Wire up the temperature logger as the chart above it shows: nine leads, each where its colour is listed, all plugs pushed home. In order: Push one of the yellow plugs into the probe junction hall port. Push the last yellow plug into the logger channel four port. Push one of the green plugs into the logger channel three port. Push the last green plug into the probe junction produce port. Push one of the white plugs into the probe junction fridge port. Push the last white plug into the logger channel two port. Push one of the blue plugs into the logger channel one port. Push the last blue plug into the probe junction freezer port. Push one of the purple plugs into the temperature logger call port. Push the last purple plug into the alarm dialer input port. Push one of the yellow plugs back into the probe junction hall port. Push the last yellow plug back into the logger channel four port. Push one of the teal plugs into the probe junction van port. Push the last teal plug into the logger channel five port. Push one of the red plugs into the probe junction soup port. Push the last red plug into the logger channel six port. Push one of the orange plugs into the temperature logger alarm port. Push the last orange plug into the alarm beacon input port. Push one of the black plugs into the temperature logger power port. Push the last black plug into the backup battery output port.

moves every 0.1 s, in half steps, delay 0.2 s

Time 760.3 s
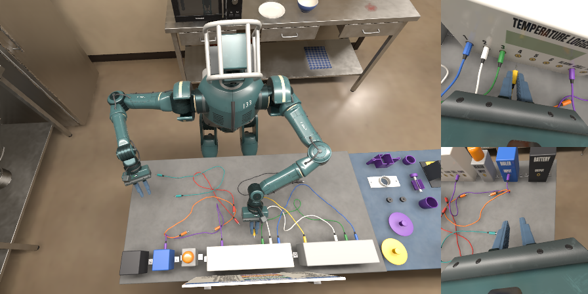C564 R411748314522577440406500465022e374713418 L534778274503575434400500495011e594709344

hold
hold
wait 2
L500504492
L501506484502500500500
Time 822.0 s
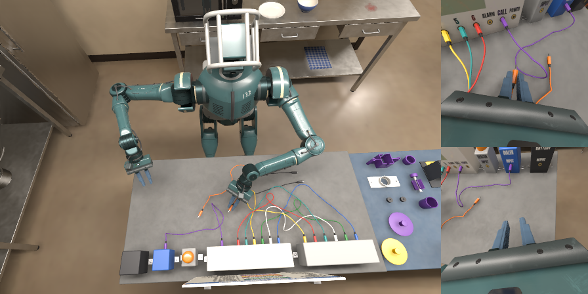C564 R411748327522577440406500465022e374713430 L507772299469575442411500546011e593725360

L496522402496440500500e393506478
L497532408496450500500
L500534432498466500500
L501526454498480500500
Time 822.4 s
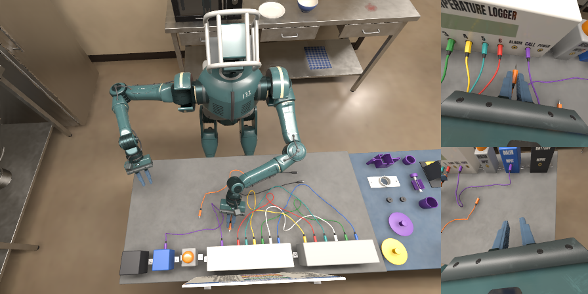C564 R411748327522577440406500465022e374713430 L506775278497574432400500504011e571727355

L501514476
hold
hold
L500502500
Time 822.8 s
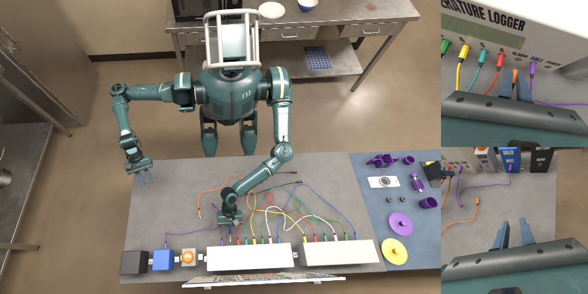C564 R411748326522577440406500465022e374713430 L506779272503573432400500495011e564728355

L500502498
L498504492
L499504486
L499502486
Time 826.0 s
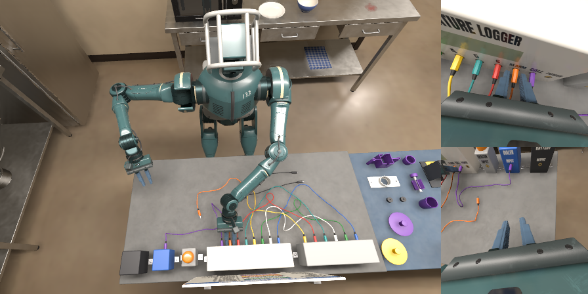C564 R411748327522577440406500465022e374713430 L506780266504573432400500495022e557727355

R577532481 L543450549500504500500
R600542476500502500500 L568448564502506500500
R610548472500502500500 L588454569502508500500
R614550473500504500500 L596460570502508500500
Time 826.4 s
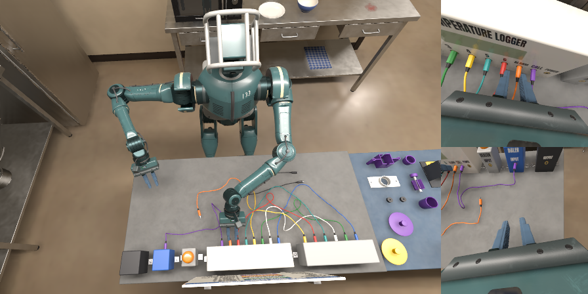C564 R423753323522577440406500466022e373707419 L512772273502573432400500497022e576725355

R614550473 L602466570502508500500
R612552473 L602470568502506500500e619482551
R602550472500504500500 L604476566502506498500e613480561
R590546471 L604478566502508498500e608476571
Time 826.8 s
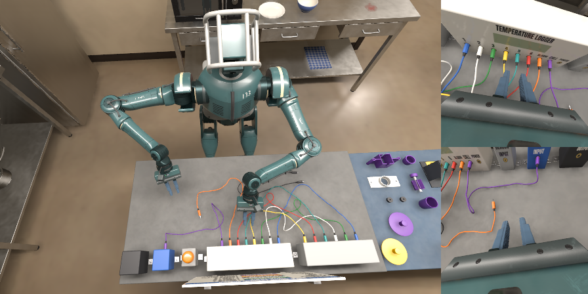C564 R447764318520577439405500468022e380700391 L532763288497574433400499503022e602722363

R568540474 L606480566502508498500e603478582
R543532481 L606480566502506500500e599474594
R519518489 L604480564502506500500
L606480564502508498500
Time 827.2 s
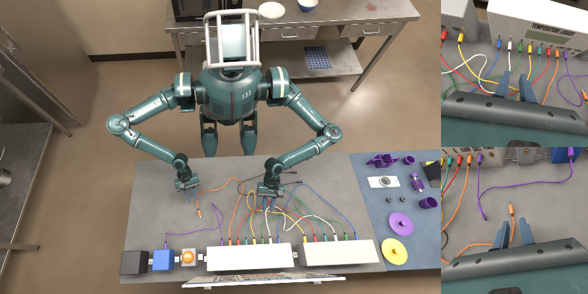C564 R464773312519577439405500469022e391702372 L553759301495574433400500508022e624717380

L606482564502508498500
L608482565500508500500
R500500500 L606482564500508500500
L606482562502506500500
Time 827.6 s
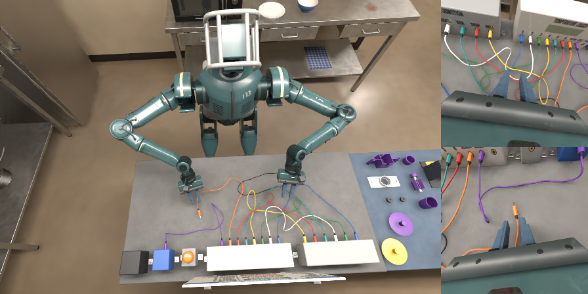C564 R465775311519577439405500469022e391702372 L576755315491575435401500513022e639711405

L605482560502506498500
L605484560502508498500
L595484556
L585486549500506500500
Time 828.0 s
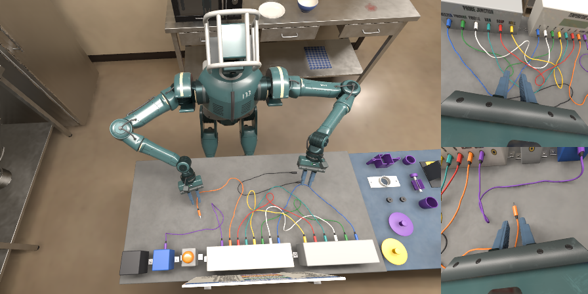C564 R465775311519577439405500469022e391702372 L598751328488576436402500518022e643703432

L564490536500506500500e490490564
L543494525502506498500
L523496513
L508500504
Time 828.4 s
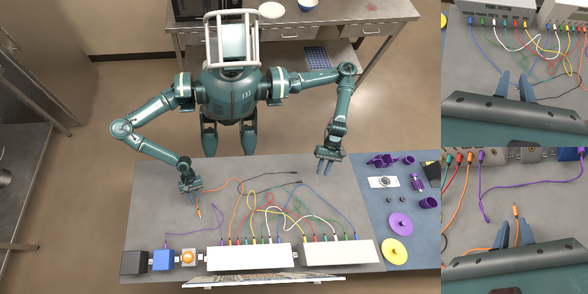C564 R465775311519577439405500469022e391702372 L614748338485576437403500523022e641700446

hold
hold
hold
R503508484
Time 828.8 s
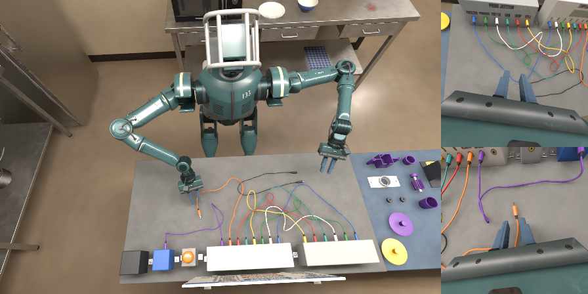C564 R465775311519577439405500469022e391702372 L616748339485577438403500524022e640699447

R506516466
R508528458
R510536461
R510538469498498500500
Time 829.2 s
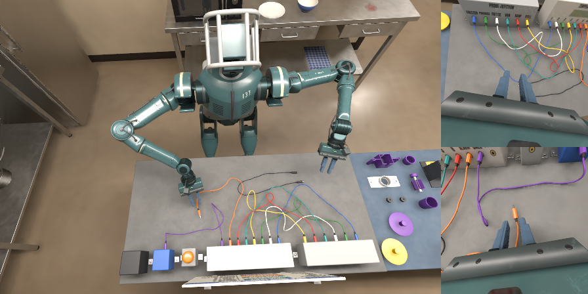C564 R466776308519577439405500470022e393703370 L616748339485577438403500524022e640699447

R507534476
R503526486
R503516490
R500508494
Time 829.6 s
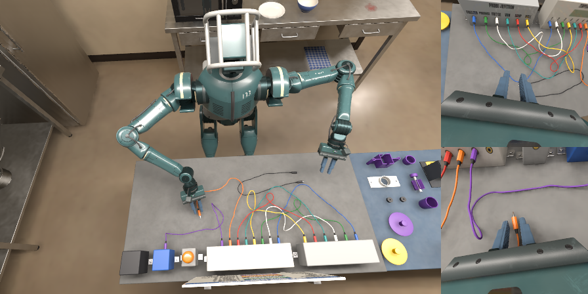C564 R468784300520576439405500469022e398708365 L616748339485577438403500524022e640699447

hold
hold
R502500500500500500478
hold
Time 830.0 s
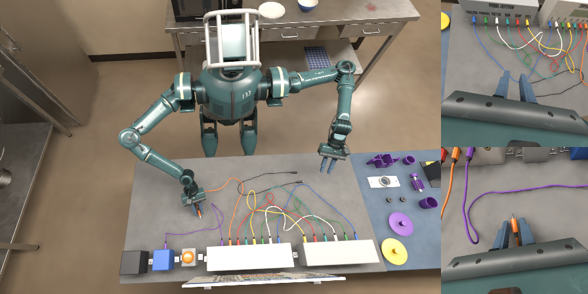C564 R468786299520576439405500469022e399709364 L616748339485577438403500524022e640699447

R500500500
hold
hold
hold
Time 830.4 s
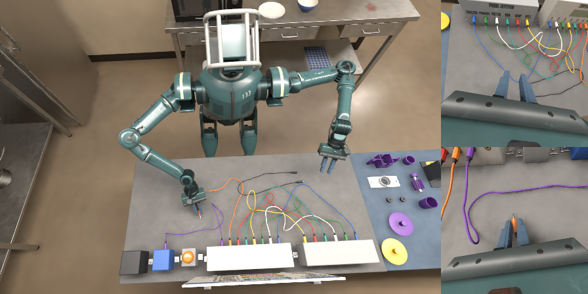C564 R468786299520576439405500469010e399709364 L616748339485577438403500524022e640699447

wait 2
R498476498500502500500e496482502
R496452492500506500500e498468500
R490432467500512500500e502458496 Le500498502
R479432441500520500500e511460491
R471452414500526500500e527474478
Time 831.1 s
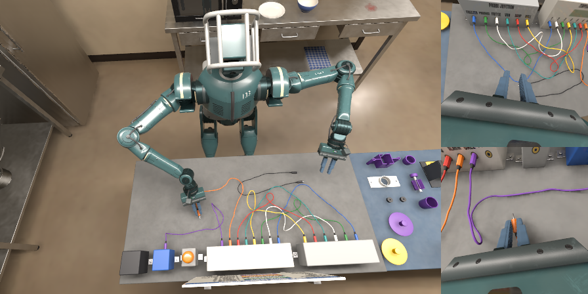C564 R468780298518576438404500472010e399703364 L616748339485577438403500524022e640699447

R470482400500528500500
R476508404498522500500
R485520421498516500500
R491522441498510500500
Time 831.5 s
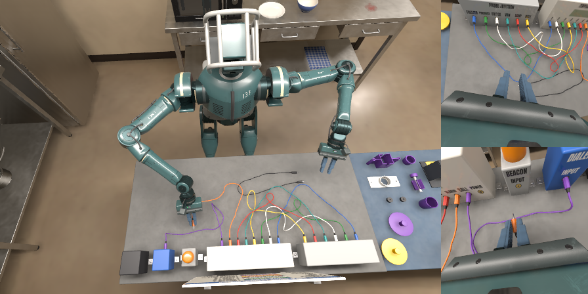C564 R462772280507577436401500489010e406701358 L616748339485577438403500524022e640699447

R496520460
R499514480500502500500
hold
hold
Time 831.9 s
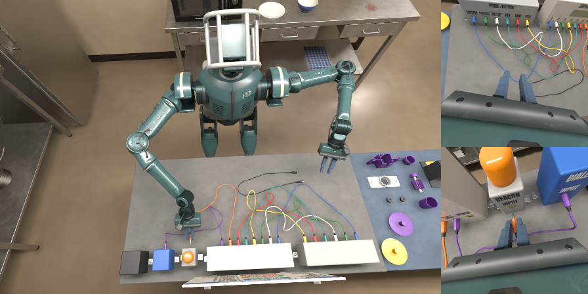C564 R460776269503576435400500495010e412705354 L616748339485577438403500524022e640699447

hold
R500500494
R501500488
R501500486
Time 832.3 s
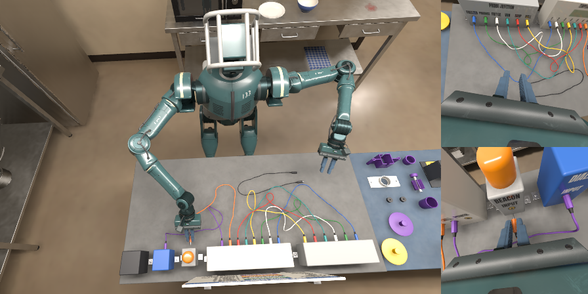C564 R460776268503576435400500496010e412705354 L616748339485577438403500524022e640699447

R501500486e512494493
R501500486
R501500484500500502500
R501500484
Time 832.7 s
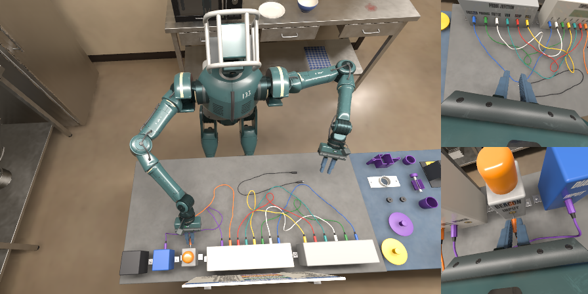C564 R461776265503576436400500496010e415704353 L616748339485577438403500524022e640699447

R499498480
R500496474
R500492474
R500492474
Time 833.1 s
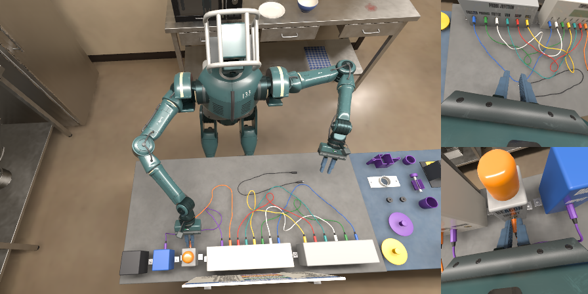C564 R461776263503577437400500495010e417705352 L616748339485577438403500524022e640699447

hold
R498496492
R498498500
R500498502
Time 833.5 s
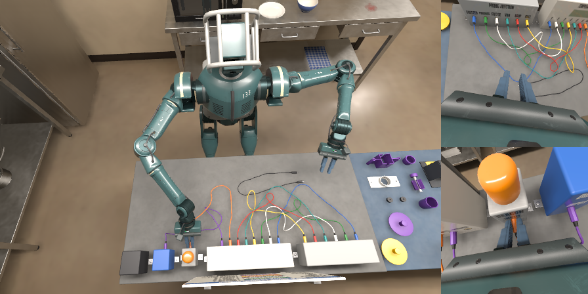C564 R461776262502578437400500496010e418705351 L616748339485577438403500524022e640699447

hold
R500498500
hold
R500498500500500500512
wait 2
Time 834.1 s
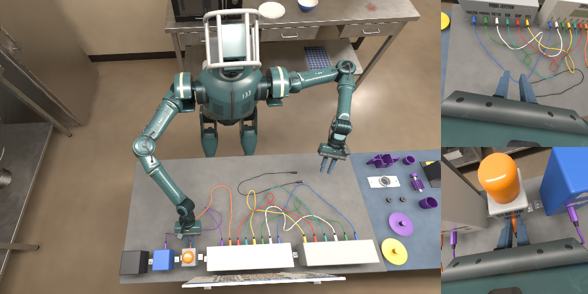C564 R461776262503577436400500495010e417705352 L616748339485577438403500524022e640699447

hold
R498498504 L500500500500498500500
R495480518500498500500 L500502502500486500500
R486458535500496500500 L502504506500472502500
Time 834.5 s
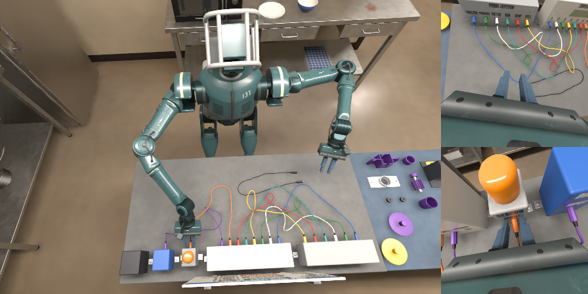C564 R461776262503577436400500496022e417705352 L616748339485577438403500524022e640699447

R468444560500494500500 L506508508500458502500
R451440581500490498500e412458563 L509514511500446500500
R439448591500488498500 L511518513498440500500
R430456594500488500500 L515522515498436500500
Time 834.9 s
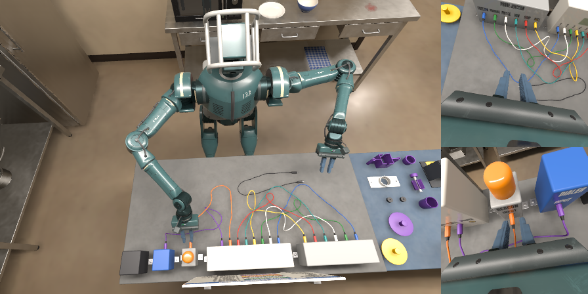C564 R456767271505576436400500492022e403698360 L617749340500577436400500500022e641699446

R424462596502488500500 L517524517500436502500
R422466596502486500500 L517526519500436502500
R422472596502486500500 L517530523500436500500
R420474595502486500500 L517532525500436500500
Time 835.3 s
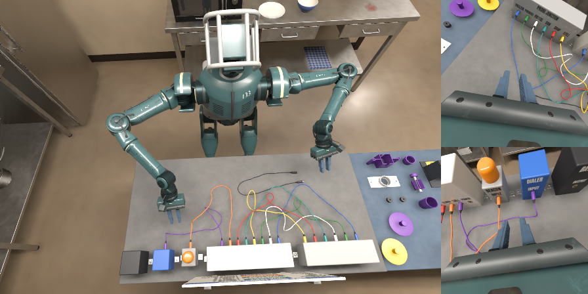C564 R441757291511576436401500483022e384696382 L620754343528576441410500457022e642701439

R418474595502486500500 L518534527502436502500
R420476593500486500500 L520536529502434502500
R427478586500488500500 L520538533502434502500
R435482574502488500500e497550610 L520538533502436502500
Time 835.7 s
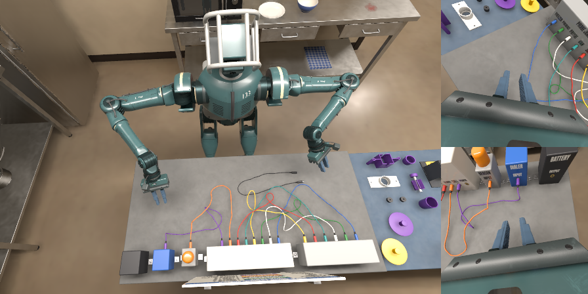C564 R425752311517576438404500473022e374704411 L624760349551576460439500421022e643706427

R451486557502490500500 L522538529502442502500
R468492538502492500500 L523536525502450500500
R483498519 L521532519502460500500
R494500506500498500500 L517524511500472500500
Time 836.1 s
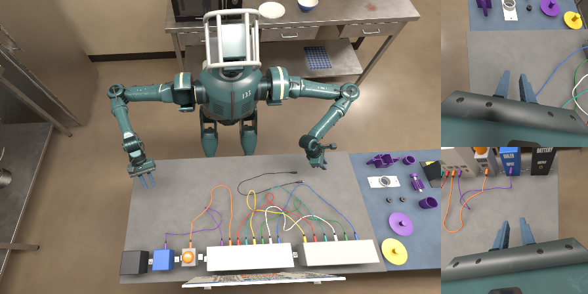C564 R413748324521576439406500467022e374711427 L627767355562576483474499403022e642709419

L508514504500486502500
hold
L500500500500500500500
hold
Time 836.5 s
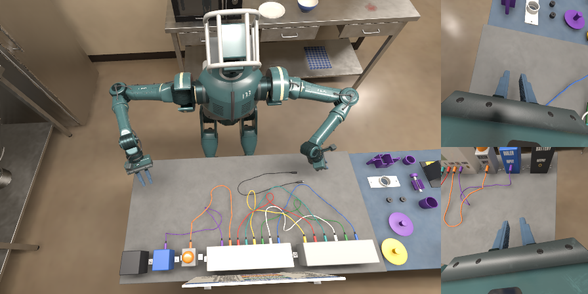C564 R411748326522576439406499465022e374713430 L631773358564577497496500400022e641711416

hold
B500497500
B500492500
B500486500
B500481500
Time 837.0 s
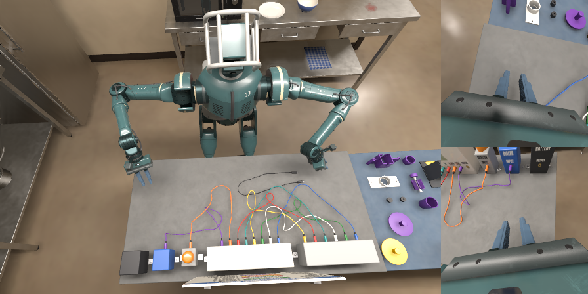C564 R410748326522576439406499465022e373713430 L630773358564577497496500400022e640711416

B500476500
B500472499
B500468499
B499465500
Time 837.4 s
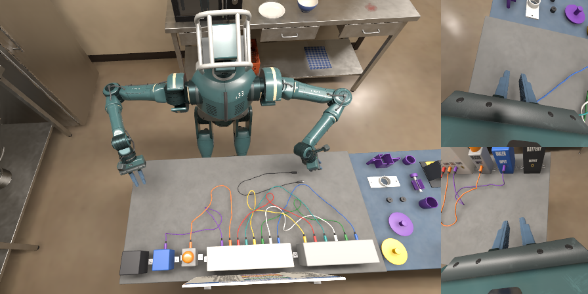C564 R401748326522576439406499465022e363713430 L620773357564577497495500400022e630711415

B499463500
B499463500
B500463499
B500464500
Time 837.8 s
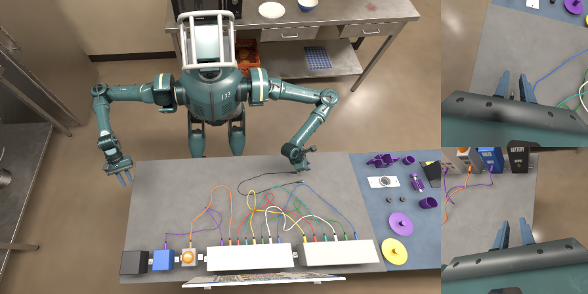C564 R385748325522576439406500465022e348713429 L605772356564577497495500400022e615711415

B500466500
B500468500
B500472499
L500500500 B499477499
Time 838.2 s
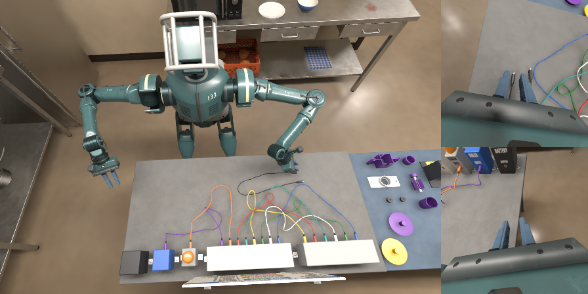C564 R370748325522576439406500465022e333713429 L590772355564576497495500400022e601711414

B499482500
B500487500
B500493500
hold
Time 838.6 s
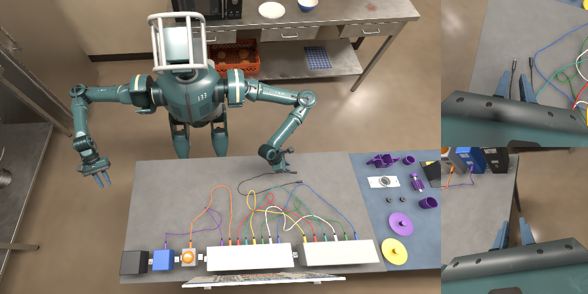C564 R362748324522576439406500465022e325713429 L582772355564576497495500400022e592711413

hold
hold
hold
hold
